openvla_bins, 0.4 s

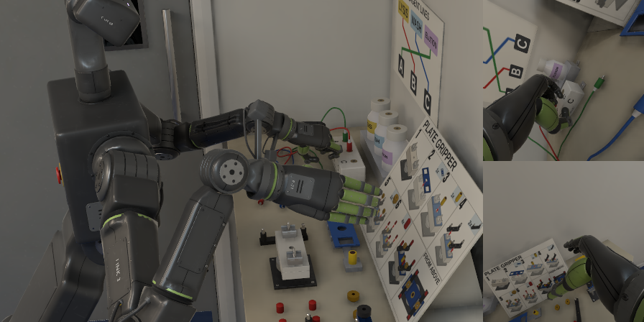R 166 45 1246, 53 14 84, 82 17 -54, 96, tips 15 -12 123, 21 106 124, 4 106 125, -13 107 122, -28 104 102. L 212 -2 1933, 36 56 74, -93 19 31, 11, tips 17 -28 107, 17 -66 108, 6 -44 74, -10 -40 66, -21 -39 60. Base. Camera 967, -6 -89 -46

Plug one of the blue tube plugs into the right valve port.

128 128 128 128 128 128 255 128 128 128 128 128 128 128 128 128 128 128 128 128 128 128 98 157 105 55 104 141 29 128 128 128 128 128 128 128 128 128 128 128 128 128 128 128 128 128 128
